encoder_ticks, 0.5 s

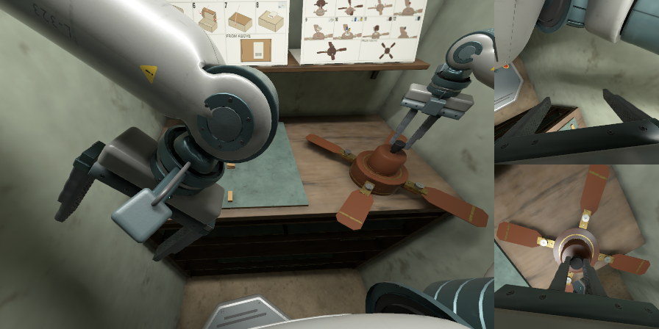R joints 97 83 -83 102 -87 104 67, 475 -588 181, 0 -1 -100, -74 -67 0, 30. L joints 130 5 -96 135 -40 102 -80, 276 147 290, 2 71 -70, 30 67 68, 128. Torso joints 709. Base. Camera 133 -19 554, 67 -13 -73, -19 -98 0
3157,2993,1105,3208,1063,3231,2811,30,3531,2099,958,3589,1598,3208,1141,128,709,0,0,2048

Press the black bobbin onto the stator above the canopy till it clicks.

3144,2995,1099,3206,1057,3214,2806,1,3530,2098,957,3585,1597,3211,1138,128,708,0,0,2048
